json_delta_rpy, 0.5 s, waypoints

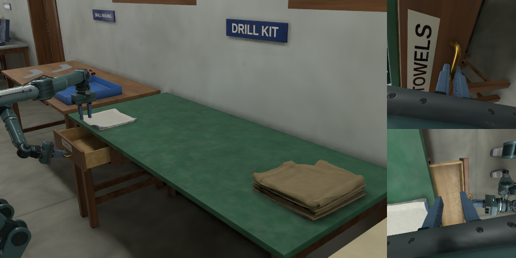R 591 -89 910, -5 -1 -100, -99 -9 5, 33. L 506 71 675, 93 -2 -37, -37 0 -93, 9. Base. Camera -115 -1901 1519, 57 74 -35, 79 -62 -4

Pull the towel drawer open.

{"right": {"position": {"x": -0.6, "y": 0.1, "z": 0.6}, "rotation": {"roll": 0.0, "pitch": -0.1, "yaw": 0.0}}, "left": {"position": {"x": -42.3, "y": 0.6, "z": -1.0}, "rotation": {"roll": -0.1, "pitch": 0.2, "yaw": 0.1}, "grip": 0.00}}
